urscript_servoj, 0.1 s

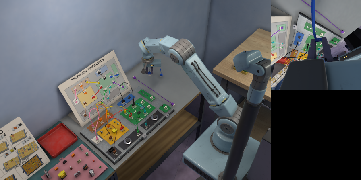R joints -8 41 -19 83 -3 67 15, 642 -37 182, 1 0 -100, -75 -67 -1, 15. Torso joints 573. Base. Camera -267 877 1343, 53 -46 -71, -71 -70 -7
servoj([-0.1375, 0.7210, -0.3341, 1.4571, -0.0576, 1.1745, 0.2585])
rq_move(201)
set_torso([0.573])
set_base([0.000, 0.000, 0.0000])

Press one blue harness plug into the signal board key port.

servoj([-0.1713, 0.6822, -0.2553, 1.6063, -0.0623, 0.9520, 0.1138])
rq_move(255)
